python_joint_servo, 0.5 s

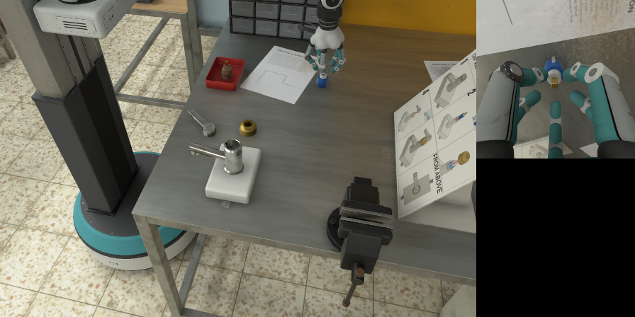R joints -13 78 41 0 57 2, 788 175 80, 7 2 -100, 98 21 8, 43, tips 0 -30 146, 28 -9 146, 17 24 146, -17 24 146, -29 -9 146. Torso joints 869. Base. Camera 787 -995 878, -17 65 -74, 97 24 -2
arm.servo_j([-0.235, 1.356, 0.714, -0.001, 0.993, 0.026])
arm.gripper.move(0.043)
arm.move_thumb(0.000, -0.030, 0.146)
arm.move_index(0.028, -0.009, 0.146)
arm.move_middle(0.017, 0.024, 0.146)
arm.move_ring(-0.017, 0.024, 0.146)
arm.move_little(-0.029, -0.009, 0.146)
torso.move(0.869)
base.move(0.000, 0.000, 0.000)

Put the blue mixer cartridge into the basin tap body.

arm.servo_j([-0.235, 1.459, 0.616, -0.002, 0.993, 0.027])
arm.gripper.move(0.045)
arm.move_thumb(0.000, -0.030, 0.147)
arm.move_index(0.029, -0.009, 0.147)
arm.move_middle(0.018, 0.025, 0.146)
arm.move_ring(-0.018, 0.025, 0.147)
arm.move_little(-0.029, -0.010, 0.146)
